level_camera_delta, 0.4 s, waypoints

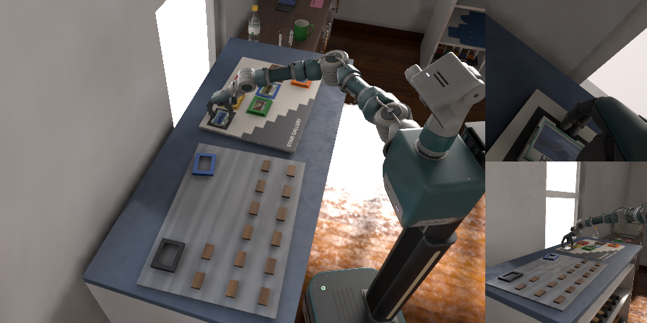R -76 1115 1230, 0 100 0, -94 0 33, 60, tips 15 8 124, 24 83 125, 6 83 125, -10 43 57, -22 41 51. Base. Camera 1144, 1 75 66, 100 -1 0

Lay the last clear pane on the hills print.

R500499500500500500521t500491500i500512500m500513500r500498506l500498506 B500500500
